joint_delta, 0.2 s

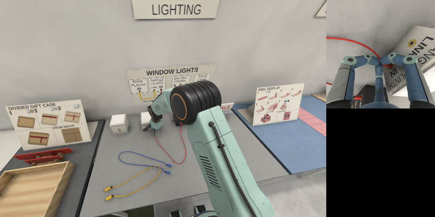R joints -17 40 92 -10 31 23, 545 167 33, 17 1 -98, 98 4 17, 5, tips 0 -11 133, 10 2 133, -9 1 131. Torso joints 270. Base. Head -9 43. Camera 54 196 705, 72 -12 -68, -16 -99 0

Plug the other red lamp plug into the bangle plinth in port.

R501500500501499499495t500504498i496501497m503501498 B500500500 E500500
